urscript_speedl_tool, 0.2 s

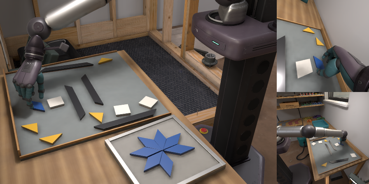R -344 610 843, 0 100 0, -30 0 -96, 27, tips 15 18 125, 15 76 125, 6 43 74, -10 40 66, -21 39 59. Base. Camera 650, 0 57 83, 100 0 0

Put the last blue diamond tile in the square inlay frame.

speedl(in_tool([0.000, 0.002, 0.036, 0.00, 0.00, 0.00]), a=5)
rq_move(182)
set_thumb([0.000, 0.000, 0.000])
set_index([0.000, 0.000, 0.000])
set_middle([0.000, 0.000, 0.000])
set_ring([0.000, 0.000, 0.000])
set_little([0.000, 0.000, 0.000])
set_base([0.000, 0.000, 0.00])
